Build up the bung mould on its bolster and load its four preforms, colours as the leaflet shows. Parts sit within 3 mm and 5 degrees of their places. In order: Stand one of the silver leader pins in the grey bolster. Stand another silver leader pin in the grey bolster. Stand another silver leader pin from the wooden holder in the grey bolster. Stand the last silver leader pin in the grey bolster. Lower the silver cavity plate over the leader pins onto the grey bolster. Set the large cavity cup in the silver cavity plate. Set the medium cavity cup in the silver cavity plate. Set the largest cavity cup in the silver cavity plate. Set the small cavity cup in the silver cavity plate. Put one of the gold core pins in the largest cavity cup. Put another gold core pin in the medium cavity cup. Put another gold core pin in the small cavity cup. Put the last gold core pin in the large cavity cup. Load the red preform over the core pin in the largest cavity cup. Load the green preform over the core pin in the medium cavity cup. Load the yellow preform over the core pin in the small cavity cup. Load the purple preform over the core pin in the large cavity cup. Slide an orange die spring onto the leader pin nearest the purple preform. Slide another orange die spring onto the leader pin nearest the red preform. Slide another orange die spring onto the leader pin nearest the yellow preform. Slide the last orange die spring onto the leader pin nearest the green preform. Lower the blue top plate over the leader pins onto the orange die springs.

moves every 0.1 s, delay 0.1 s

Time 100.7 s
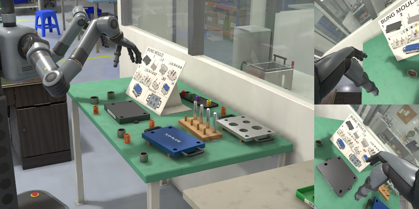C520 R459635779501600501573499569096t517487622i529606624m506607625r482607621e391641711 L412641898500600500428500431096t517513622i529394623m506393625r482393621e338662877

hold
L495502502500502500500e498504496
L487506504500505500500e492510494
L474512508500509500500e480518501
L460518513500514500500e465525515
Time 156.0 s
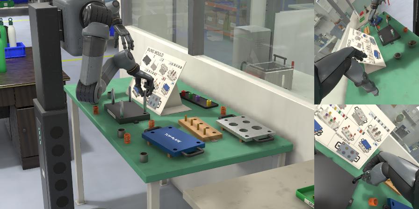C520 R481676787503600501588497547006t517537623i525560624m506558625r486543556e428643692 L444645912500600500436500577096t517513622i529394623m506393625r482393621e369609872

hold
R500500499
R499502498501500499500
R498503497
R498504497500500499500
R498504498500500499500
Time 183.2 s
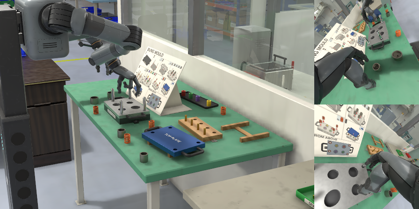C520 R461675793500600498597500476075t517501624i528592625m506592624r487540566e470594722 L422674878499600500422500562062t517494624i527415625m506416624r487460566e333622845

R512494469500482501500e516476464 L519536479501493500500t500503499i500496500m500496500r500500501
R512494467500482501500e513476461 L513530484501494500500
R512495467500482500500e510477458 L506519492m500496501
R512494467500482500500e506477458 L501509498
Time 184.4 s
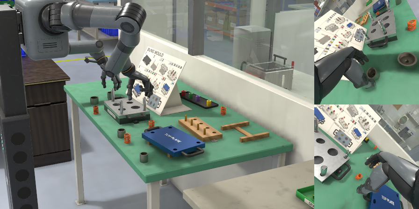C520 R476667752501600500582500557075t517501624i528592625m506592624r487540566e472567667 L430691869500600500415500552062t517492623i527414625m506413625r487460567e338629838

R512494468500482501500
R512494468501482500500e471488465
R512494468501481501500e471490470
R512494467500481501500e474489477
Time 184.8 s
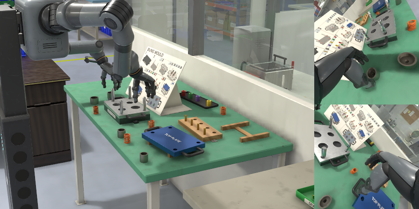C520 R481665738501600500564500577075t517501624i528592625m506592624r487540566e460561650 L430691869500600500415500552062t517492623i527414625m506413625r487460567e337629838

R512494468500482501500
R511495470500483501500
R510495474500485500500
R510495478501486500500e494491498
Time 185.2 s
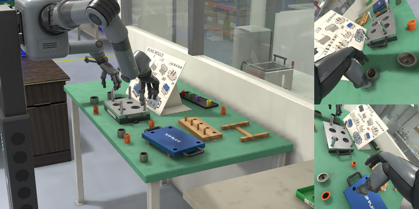C520 R486662724500600500541500591075t517501624i528592625m506592624r487540566e451555642 L430691869500600500415500553062t517492623i527414625m506413625r487460567e337629838

R510496476500485500500e493497495
R510497469499483501500e492501494 L500500500
R511495467500482501500e492503494
R512494467500482501500e495505495
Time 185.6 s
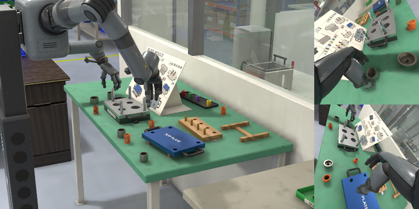C520 R491660713500600500518500598075t517501624i528592625m506592624r487540566e447553640 L430691869500600500415500552062t517492623i527414625m506413625r487460567e337629838

R511497472500482501500
R509501477500482501500
R506504487500486500500
R502506495499491500500e506506503
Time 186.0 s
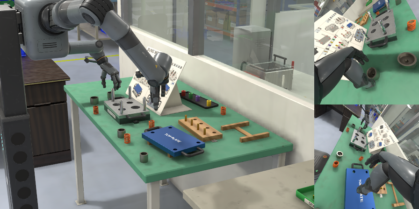C520 R495659701499600501491499600075t517501624i528592625m506592624r487540566e447554639 L430691869500600500415500552062t517492623i527414625m506413625r487460567e337629838

R500505499
R499502500500499500500
hold
R500500500
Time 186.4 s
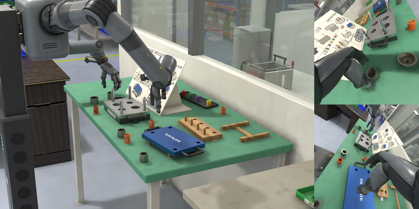C520 R496661699499600500483500599075t517501624i528592625m506592624r487540566e449556640 L430691869500600500415500553062t517492623i527414625m506413625r487460567e337630838

Lt500498500m500501500
L500503500t500494500i500504500m500505500
L499507500
L499512500500500499500t500495500i500504500m500505500
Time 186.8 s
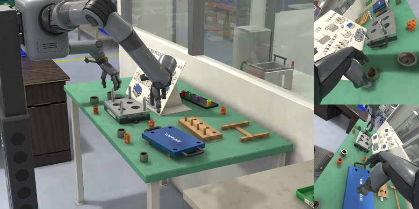C520 R496661699499600500483499599075t517501624i528592625m506592624r487540566e449556640 L430692869500600500415500552059t517491623i527415625m506415625r487460567e337630838

L499518500t500496500i500504500m500505500
L500517500t500496500i500505500m500505500
L500512500i500505500m500505500
Lt500497500i500505500m500506500
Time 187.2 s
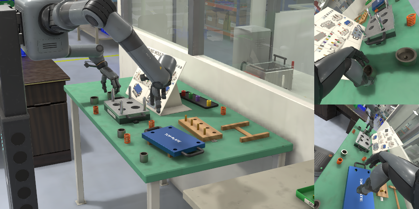C520 R496661699499600500483499599075t517501624i528592625m506592624r487540566e449556640 L430698869500600500415501552047t517485623i527420625m506422625r487460567e339631837

L499502500t500497500i499505500m500506500
L500500500t500496500i499506500m500506500
Lt500496500i499506500m500500499
Lt500501500i499506500
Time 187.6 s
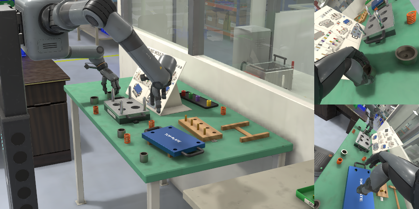C520 R496661699499600500483499599075t517501624i528592625m506592624r487540566e449556640 L430700869501600500415501553038t517482624i526427625m506428625r487460567e339631837

Lt500498499i500502499m500503499
Lt501488498i500506498m500508498r500500498
Lt501481497i499508498m500510498r500500497
hold
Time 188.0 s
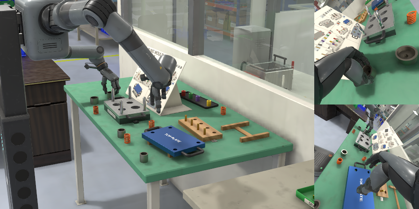C520 R496661699499600500483499599075t517501624i528592625m506592624r487540566e449556640 L430700869500600500415501552036t517482623i526430625m506429624r487460566e339631837

Lt501481496i499509498m500509498r500500497
Lm500510497r500500497
L500495500t502481496r500500497
L500487500t502480496r500500497
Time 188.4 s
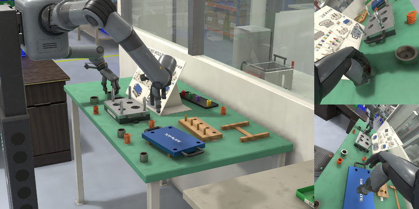C520 R496661699499600500483499599075t517501624i528592625m506592624r487540566e449556640 L430700869500600500415501552034t517480623i526430625m506429624r487460562e339631837

L500473500t502479495i499510498m500511497r500500497
L500460499t502478494m500511496
L502454493t502476494i499512497m500512496r500499498
L504454484t502475493m500513495
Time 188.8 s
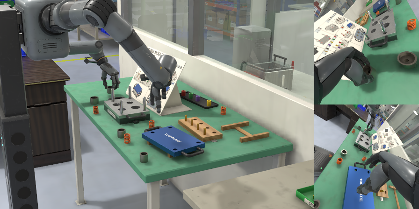C520 R496661699499600500483500599075t517501624i528592625m506592624r487540566e449556640 L430689869500600500415500552033t517480623i526430625m506429625r487460559e336629838

L507461472r500499499
L509470461t503475493r500499499
L512478452r500499499
L513483448
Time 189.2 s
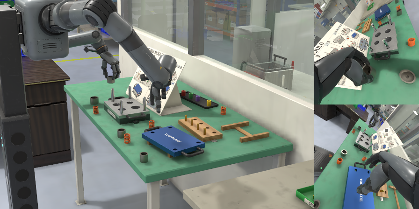C520 R496661699499600500483500599075t517501624i528592625m506592624r487540566e449556640 L433673857500600500415500552033t517479623i526430625m506429624r487458557e332627838

L513486446e503509488
L512487446500501500500e506511487
L512488446
L513489446
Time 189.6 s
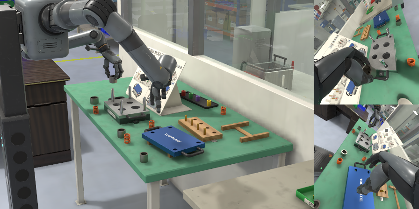C520 R496661699499600500483499599075t517501624i528592625m506592624r487540566e449556640 L438667835500600501415500553033t517479623i526430625m506429624r487458557e333631834

L512499450
L510512455
L507527468
L504537482
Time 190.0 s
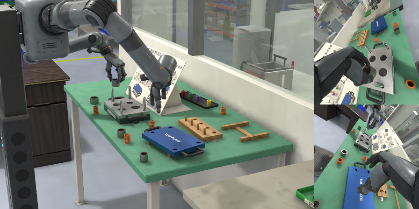C520 R496661699499600500483500599075t517501624i528592625m506592624r487540566e449556640 L443667813500600501415500553033t517479623i526430625m506429624r487458557e337635829

L500539493
L499533499
L499523500
L500512500
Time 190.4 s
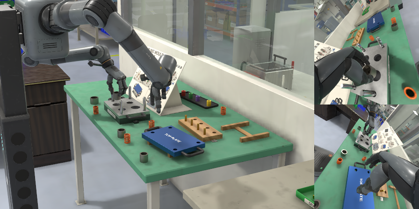C520 R496661699499600500483500599075t517501624i528592625m506592624r487540566e449556640 L445682809500600500415500553033t517479623i526430625m506429624r487458557e337637825

L500504500
hold
hold
hold
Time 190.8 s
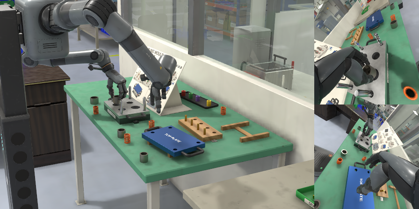C520 R496661699499600500483499599075t517501624i528592625m506592624r487540566e449556640 L445686809500600500415500553033t517479623i526430625m506429624r487458557e337638824

L499501500
L498503500
L497504499501500499500
L498505499
L499505499e499502495
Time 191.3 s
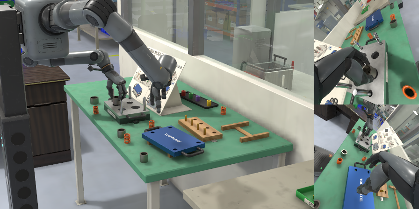C520 R496661699499600500483499599075t517501624i528592625m506592624r487540566e449556640 L444687809501600501415500553033t517479623i526430625m506429624r487458557e336638824

L499505500
L500504500
L500505500
L500505500
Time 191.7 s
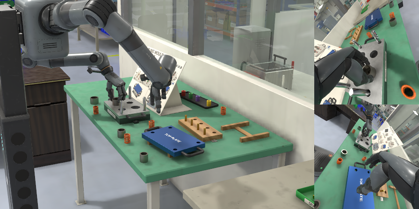C520 R496661699499600500483499599075t517501624i528592625m506592624r487540566e449556640 L444690808501600501415500553033t517479623i526430625m506429624r487458557e335638822

L500505500
L500504500
L500504500
L500503500
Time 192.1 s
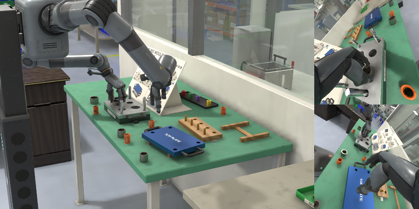C520 R496661699499600500483499599075t517501624i528592625m506592624r487540566e449556640 L444692808501600501415500553033t517479623i526430625m506429624r487458557e336638822

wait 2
Lt502484496i499508498m500509497
L499500500t500496500i500502500m500502500
Lt500501500i500499500m500499500
Lt500501500i500498500m500498500
Lt500501500i500498500m500498500
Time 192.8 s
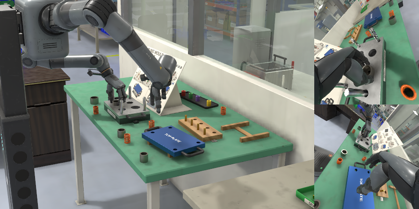C520 R496661699499600500483499599075t517501624i528592625m506592624r487540566e449556640 L444692808501600501415500553037t517482624i526429625m506428625r487458557e336638822

L500500500t500502500i500497500m500498500
Lt500506500i501493500m500493500r500501502
Lt500508500i501490500m500490500r500501505
Lt500506500m500492500r500501505
Lr500501506
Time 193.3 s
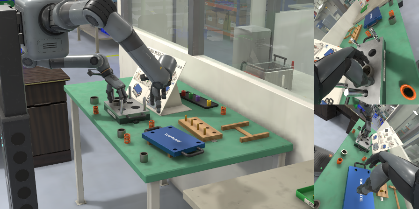C520 R496661699499600500483499599075t517501624i528592625m506592624r487540566e449556640 L444692808501600501415500553052t517488624i527420625m506419625r487459560e336638822

Li500498500r500501505
R500499501
R503499503501501499500 Lr500500502
R508498505502502498500 Lt500499500
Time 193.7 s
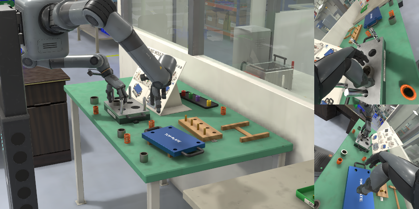C520 R496661699499600501483499599075t517501624i528592625m506592624r487540566e449556640 L444692808501600501415500553056t516490624i527417625m506417625r487460566e336638822

R514497507504503496500 Lr500500501
R520495510505505494500
R525493512506507493500
R530492512506509492500
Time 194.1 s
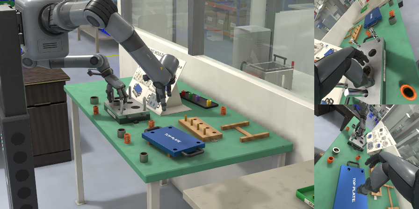C520 R503659703506600507489494599075t517501624i528592625m506592624r487540566e450557640 L444692808501600501415500553056t517489624i527417625m506417625r487460567e336638822

R535491511506510491500
R538491508506512490500
R541491504505514489500
R544492499503515488500
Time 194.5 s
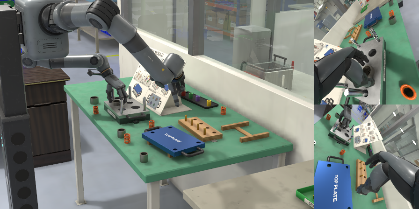C520 R519655708521597513504486599075t517501624i528592625m506592624r487540566e451559641 L444692808501600501415500553056t517489624i527417625m506417625r487460567e336638822

R545494492501517489500
R544497483499518490500e501505500
R541500473496518491500e501505500
R536503465492518493500e499507498
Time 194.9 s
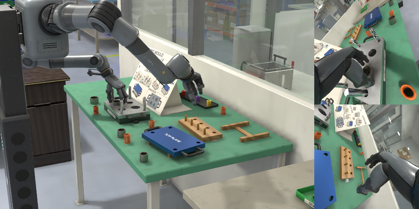C520 R539653703538592507526482595075t517501624i528592625m506592624r487540566e453561642 L444692808501600501415500553056t517489624i527417625m506417625r487460567e336638822

R528508457489517496500e498508497
R519512451487515499500e497506497
R509515447485513503500e496505496
R498517447484510508500e495506495
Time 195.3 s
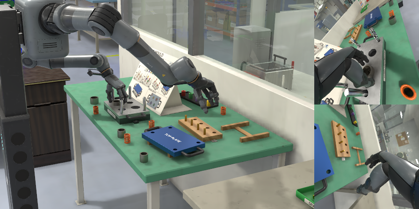C520 R550657683541590483547496588075t517501624i528592625m506592624r487540566e453564641 L444692808501600501415500553056t517489624i527417625m506417625r487460567e336638822

R485519452485505513500e494504495
R477518457487501515500e496504496
R470516465491496517500e494503495
R466513474495492518500e494503495
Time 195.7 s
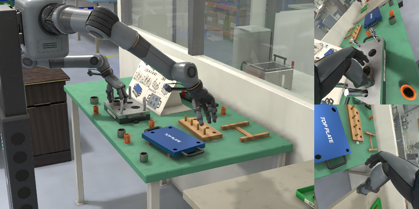C520 R543665663522590463550522583075t517501624i528592625m506592624r487540566e451566640 L444693808501600501415500553056t517489624i527417625m506417625r487460567e336638822

R464508483498489518500e495500496
R465504492502487517500e494500496
R467500499506486515500
R470497504508485512500
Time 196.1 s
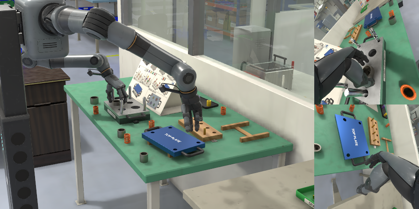C520 R527668657506593464528533590075t517501624i528592625m506592624r487540566e448566637 L444692808501600501415500553056t517489624i527417625m506417625r487460567e336638822

R474493508510484510500
R478491510512484508500
R481490511513486505500
R485490511512487503500e496502497
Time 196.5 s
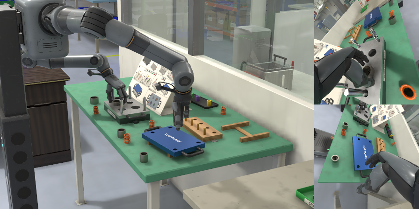C520 R516666661500598480503520598075t517501624i528592625m506592624r487540566e446565636 L444692808501600501415500553056t517489624i527417625m506417625r487460567e336638822

R488490511511489502500
R490490510510491501500
R493491508508493501500
R495494506506495501500
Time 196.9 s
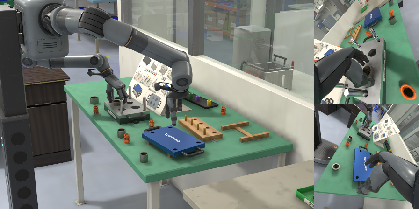C520 R511661666500600495487505599075t517501624i528592625m506592624r487540566e445565635 L444692808501600501415500553056t517489624i527417625m506417625r487460567e336638822

R498497504504497500500
R499499501
hold
hold
hold
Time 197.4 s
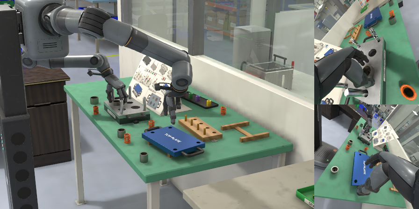C520 R510660667500600500483500599075t517501624i528592625m506592624r487540566e445565635 L444692808501600501415500553056t517489624i527417625m506417625r487460567e336638822

hold
hold
R501501500
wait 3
L500493500t500502500i500498500m500498500
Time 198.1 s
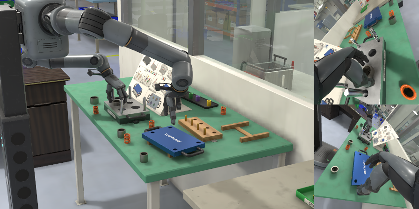C520 R510661667500600500483500599075t517501624i528592625m506592624r487540566e445566635 L444692808501600501415500553056t517489624i527417625m506417625r487460567e336638822

L500484500
L500471500i500499500m500499500
L500461498
L502457490
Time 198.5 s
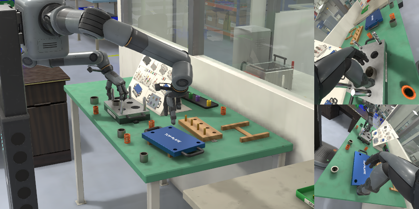C520 R510661667500600500483500599075t517501624i528592625m506592624r487540566e445566635 L444686808501600501415500553059t516491624i527416625m506415625r487460567e335637823

L504459480e510505498
L506472466e514509490
L507486454e516511484
L508498448e516511480
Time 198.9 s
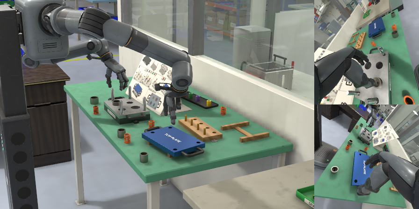C520 R510661667500600500483500599075t517501624i528592625m506592624r487540566e445566635 L445670800501600501415501553059t516491624i527416625m506415625r487460567e339639823

L508506446e516510477
L508509446e516509475
L508509446e516508474
L508509446e517507474
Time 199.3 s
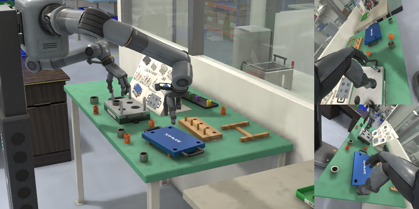C520 R510661667500600500483500599075t517501624i528592625m506592624r487540566e445566635 L449671777501600502415500552059t516491624i527416625m506415625r487460567e346643813

L508509446499501500500e518505476
L508509446e524503489
L508510447e532500502
L507513450500500500500e537497508
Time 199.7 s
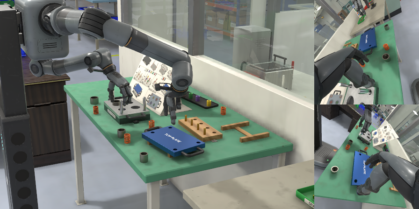C520 R510661667500600500483500599075t517501624i528592625m506592624r487540566e445566635 L453675754500600501415500553059t516491624i527416625m506415625r487460567e355646804

L506517454e537495505
L505526464e524497497
L504534476499500500500e510500491
L501529488
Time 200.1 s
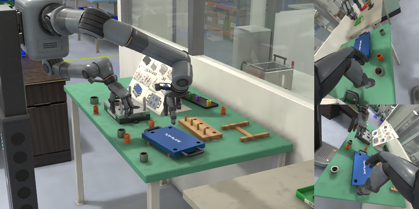C520 R510661667500600500483500599075t517501624i528592625m506592624r487540566e445566635 L456683734500600502415499553059t516491624i527416625m506415625r487460567e369644805

L500518497
L499508501
hold
hold
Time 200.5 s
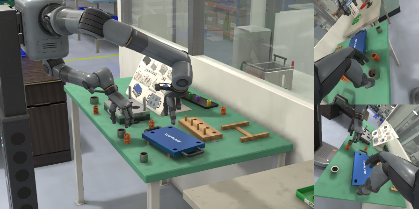C520 R510661667500600500483500599075t517501624i528592625m506592624r487540566e445566635 L456691731500600501415500553059t516491624i527416625m506415625r487460567e369645803

hold
R500500500 L500504500t500497500i500503500m500503500
L499510501t500495500i500505500m500505500
L499516501499500501500t500495500m500505500
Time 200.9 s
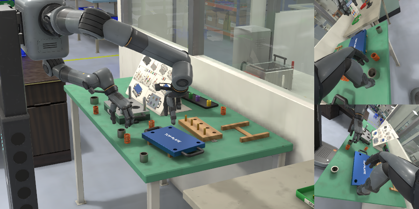C520 R510661667500600500483500599075t517501624i528592625m506592624r487540566e445566635 L456692731500600501415500553058t516491624i527416625m506416625r487460567e369645803

L499520501t500495500i500505500m500505500
L500517500t500496500i500505500m500505500
L500511500t500496500i500505500m500505500
Lt500496500i500505500m500505500
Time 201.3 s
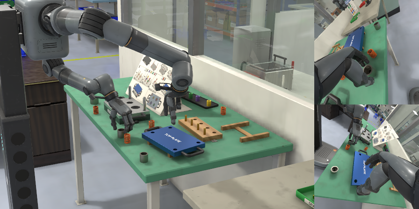C520 R510661667500600500483500599075t517501624i528592625m506592624r487540566e445566635 L456700731499600500415500553045t517485624i526423625m506423625r487460567e368645802

L499501500t500496500i499505500m500505500
Lt500496500i499505500m500505500
Lt500496500i499506500m500505500
Lt500496500i499506500m500505500
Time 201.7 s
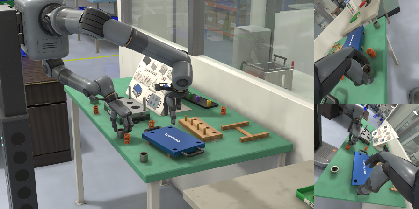C520 R510661667500600500483500599075t517501624i528592625m506592624r487540566e445566635 L456701731499600500415500553035t517480624i526429625m506429625r487460567e368645802

Lt500496499i500503499m500502499
Lt501485497i500506498m500505498r500500498
Lt502475494i499510497m500509496r500500497
Lt503474493i499512497m500511496
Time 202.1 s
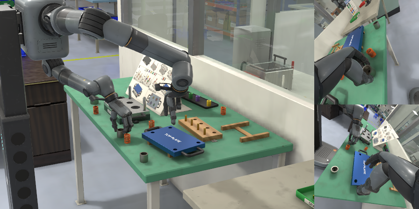C520 R510661667500600500483500599075t517501624i528592625m506592624r487540566e445566635 L456701731499600500415500553031t517479623i526431625m506431624r487460566e368645802

Lt503474492i499514496m500513495r500500497
Lr500500497
Lr500500497
L500498500r500500497
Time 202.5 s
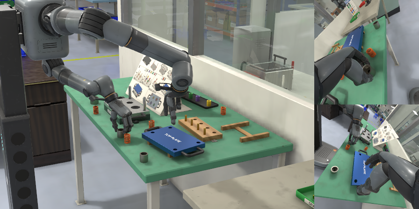C520 R510661667500600500483500599075t517501624i528592625m506592624r487540566e445566635 L456701731499600500415500553029t517477623i526431625m506431624r487460562e368645802

L500492500
L500484500r500499497
L500471501
L500459502
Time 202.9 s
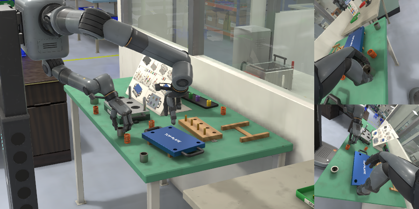C520 R510661667500600500483500599075t517501624i528592625m506592624r487540566e445566635 L456698731499600500415500553029t517477623i526431625m506431624r487460559e368645803

L500454509r500499499
L500456518e503497516
L499463531e502495528
L498471542e496493534
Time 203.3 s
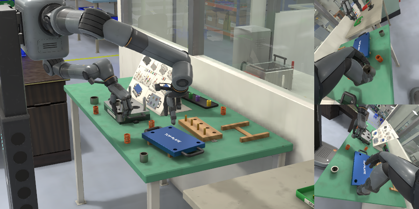C520 R510661667500600500483500599075t517501624i528592625m506592624r487540566e445566635 L456680735500600500415500553029t517477623i526431625m506431624r487458557e369644807

L497480550e489493535
L497485554
L497487555501499500500
L497487554
